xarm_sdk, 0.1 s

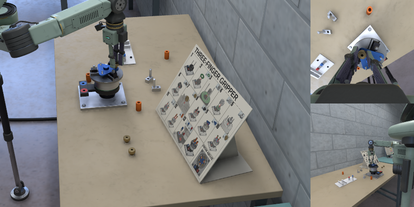R 671 -53 160, 0 0 -100, -47 -88 0, 22. Base. Camera 923 -1683 1139, -5 81 -58, 100 8 3
arm.set_servo_cartesian([670.6, -52.6, 159.5, 179.9, 0.2, -28.1])
arm.set_gripper_position(157)
base.move(0.0, 0.0, 0.0)

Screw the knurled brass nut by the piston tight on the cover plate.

arm.set_servo_cartesian([669.8, -52.2, 159.7, 179.9, 0.2, -59.6])
arm.set_gripper_position(103)
base.move(0.1, 0.0, 0.0)
